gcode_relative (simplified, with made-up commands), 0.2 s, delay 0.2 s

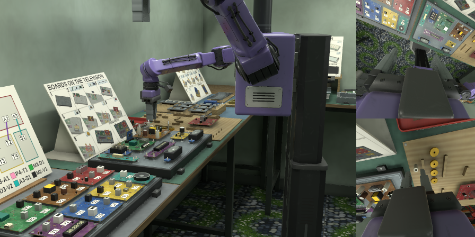R 483 -352 873, 0 0 -100, -21 -98 0, 26. L 407 196 1287, 0 0 -100, 0 -100 0, 94. Base. Camera 133 1513 1275, 12 -97 -21, -99 -13 1

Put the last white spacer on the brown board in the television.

G4 P0
